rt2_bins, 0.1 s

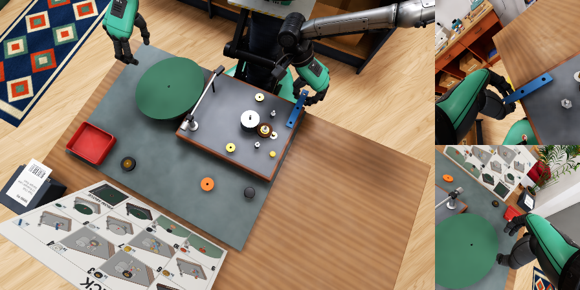R 442 -231 1050, 0 0 -100, 100 -8 0, 50, tips 15 14 124, 24 79 125, 6 79 125, -10 40 66, -22 39 60. L 337 216 909, 7 -5 -100, -8 -100 4, 15, tips 15 -29 124, 23 -59 125, 6 -59 125, -10 -42 56, -22 -42 51. Base. Camera 745 163 1588, -25 -18 -95, -40 92 -6

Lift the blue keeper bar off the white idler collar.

0 128 128 128 128 128 128 122 128 128 128 128 128 128 128 128 128 128 128 128 128 128 128 128 128 128 128 128 128 255 128 128 128 128 128 128 128 128 128 128 128 128 128 128 128 128 128 128
